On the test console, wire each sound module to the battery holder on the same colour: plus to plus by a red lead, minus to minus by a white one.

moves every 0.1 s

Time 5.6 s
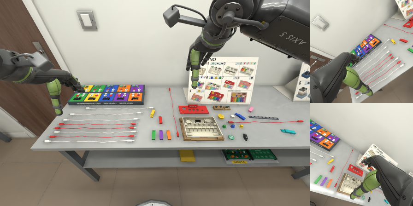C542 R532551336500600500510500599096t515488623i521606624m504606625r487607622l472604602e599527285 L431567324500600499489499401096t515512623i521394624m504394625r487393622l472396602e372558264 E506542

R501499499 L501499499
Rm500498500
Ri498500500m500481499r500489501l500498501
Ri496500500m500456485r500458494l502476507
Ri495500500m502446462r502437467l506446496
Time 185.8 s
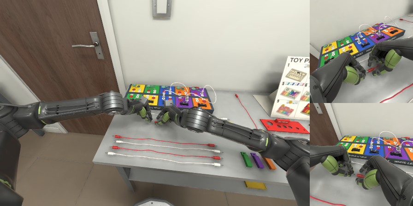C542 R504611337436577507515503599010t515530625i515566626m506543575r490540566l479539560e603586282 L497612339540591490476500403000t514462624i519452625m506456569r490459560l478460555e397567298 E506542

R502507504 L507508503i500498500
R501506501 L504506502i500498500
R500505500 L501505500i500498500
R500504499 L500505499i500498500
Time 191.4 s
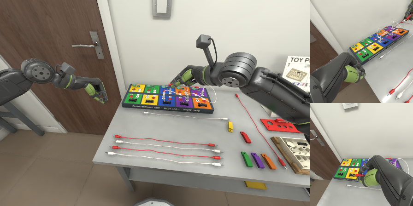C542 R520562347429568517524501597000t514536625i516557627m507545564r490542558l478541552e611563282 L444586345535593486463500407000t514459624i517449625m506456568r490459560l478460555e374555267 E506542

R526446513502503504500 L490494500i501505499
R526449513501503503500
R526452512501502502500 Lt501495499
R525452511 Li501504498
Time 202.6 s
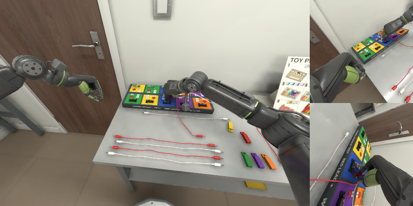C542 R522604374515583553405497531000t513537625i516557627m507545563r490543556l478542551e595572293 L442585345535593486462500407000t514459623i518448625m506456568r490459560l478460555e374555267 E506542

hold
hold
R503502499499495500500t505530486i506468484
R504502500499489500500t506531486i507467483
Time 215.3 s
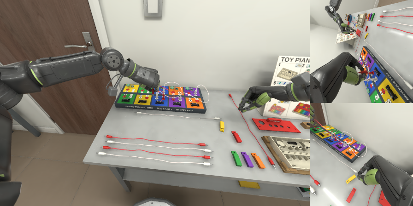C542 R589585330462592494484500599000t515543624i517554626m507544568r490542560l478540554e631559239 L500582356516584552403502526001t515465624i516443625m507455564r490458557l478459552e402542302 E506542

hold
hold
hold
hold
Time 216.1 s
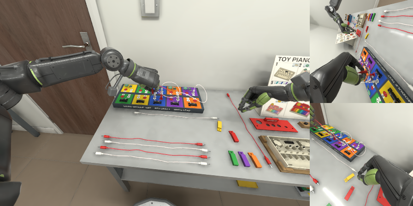C542 R589585330463593494484500599000t515543624i517554626m507544568r490542560l478540554e633559239 L500582357516584552403502526001t515465624i516443625m507455564r490458557l478459552e403542302 E506542

hold
hold
R497499499 L502503522
R494499499500501500500 L504506545
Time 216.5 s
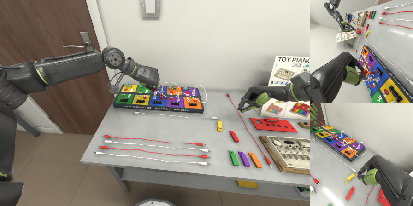C542 R588585330463593494484500599000t515543624i517554626m507544568r490542560l478540554e634559239 L500583363516584552403502526001t515465624i516443625m507455564r490458557l478459552e405543304 E506542

R493499500 L505509554e533513520
R493499500500501500500 L505508554501499500500t502491497i501508497l500500499
R493498499500502500500 L505509552t502489497i502510497m500500499
R492498498 L504512547t502488496i502511496
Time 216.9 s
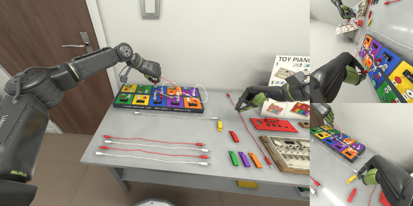C542 R585585330462593494486500599000t515543624i517554626m507544568r490542560l478540554e633559239 L503588385515584552403502525000t515464624i516443625m507455564r490458556l478459551e421549311 E506542

R492499499 L503518534t502487496i502513495
R493499499501501500500 L501523520t502485495i502514494r499499499
R493499499 L499526509e510514502
R493498498500501499500 L499524503t502490497i502509497l501499499e503510500
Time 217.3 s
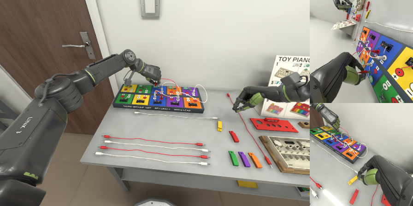C542 R582585330462593495487500599000t515543624i517554626m507544568r490542560l478540554e633559240 L504599393515584552403502525000t515464624i516444625m507455563r490457556l478459551e432556315 E506542

L499515500t502494498i501505498
R498499499500501500500 Lr500500501l501500500
Lt501494498m500500501l500501501
R499499499
Rt501502499
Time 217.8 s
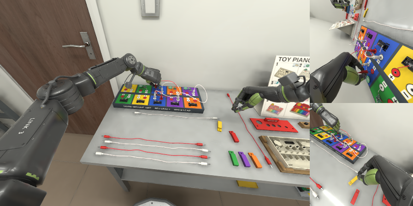C542 R582585330463593496488500599000t515543624i517554626m507544568r490542560l478540554e633559240 L504601393515584552403502525000t516464624i516443625m507455564r490457557l478459552e432557315 E506542

hold
L499501499501500501500
L500504500502500502500
Rt500503499 L501506500502500503500
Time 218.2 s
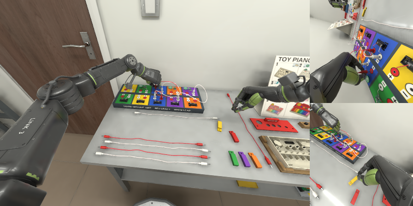C542 R582585330463593496488500599000t515542624i517554626m507544568r490542560l478540554e633559240 L504603394513583554403499525000t516464624i516443625m507455564r490457557l478459552e432557315 E506542

L500505500
L499503499
L499502499
L499501499
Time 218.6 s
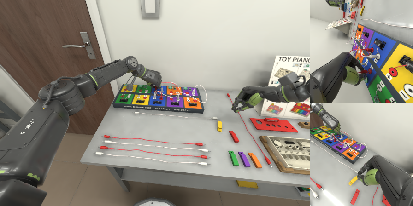C542 R582585330463593496488500599000t515542624i517554626m507544568r490542560l478540554e633559240 L504605394512583554403498525000t516464624i516443625m507455564r490457557l478459552e432558315 E506542

L499501499
L499501499
hold
hold
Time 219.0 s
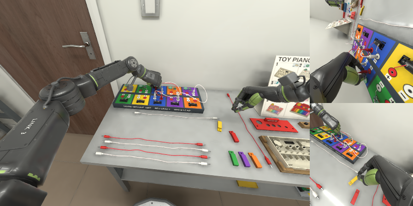C542 R582585330463593496488500599000t515542624i517554626m507544568r490542560l478540554e633559240 L504605394512583554403498525000t516464624i516443625m507455564r490457557l478459552e432558315 E506542

hold
L499500499500499500500
L499500499500496499500t501490497i501510497
L499500499499493498500t501489497i502511497m500500499
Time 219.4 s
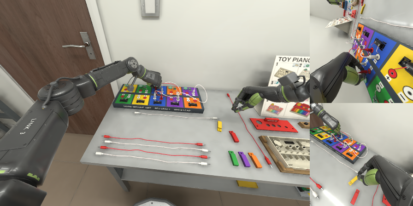C542 R582585330463593496488500599000t515542624i517554626m507544568r490542560l478540554e633559240 L504605394511583554402499521000t515464624i516443625m507455564r490457557l478459552e432558315 E506542

L499501499499491498500r500500499l501499500
L499502499500488499500t501488496i502512495
L499503499500486500500t502485495i502516494
L500503499500487500500t502482494i503518493
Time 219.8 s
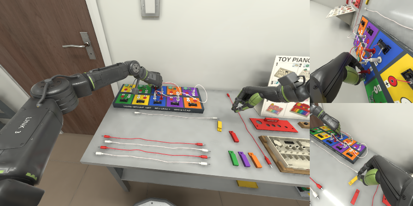C542 R582585330463593496488500599000t515542624i517554626m507544568r490542560l478540554e633559240 L504606394502583555400500504000t514463624i516443625m507455563r490457556l478458551e429556314 E506542

L499503499500492500500t503479492i504520491
L498502499t504477491i504523490
Lt504475489i504526488
Li505525488l500500499
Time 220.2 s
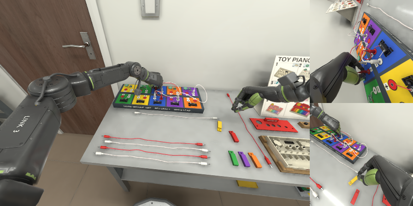C542 R582585330463593496488500599000t515542624i517554626m507544568r490542560l478540554e633559240 L504606394500583556400501499000t513463624i516443625m507455563r490457556l478458551e428554314 E506542

hold
L498502499499497501500i505526488
L498504499499490501500
L499505499499486501500e506480499
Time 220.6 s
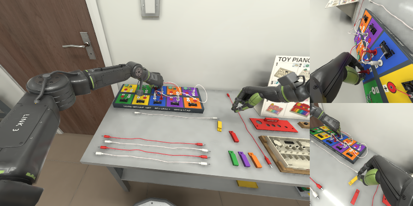C542 R582585330463593496488500599000t515542624i517554626m507544568r490542560l478540554e633559240 L504606394495583555400500490000t513462623i516443625m507455563r490457556l478458551e429552314 E506542

L499505499500484500500
L498504499500487500500
hold
hold
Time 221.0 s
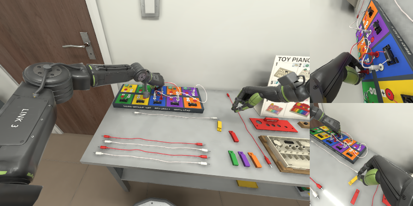C542 R582585330463593496488500599000t515542624i517554626m507544568r490542560l478540554e633559241 L504606394488583554403501477000t513462623i516443625m507455563r490457556l478458550e431545314 E506542

hold
hold
L496503499500505501500t505473488i506528486
L496504499500511501500i506529486
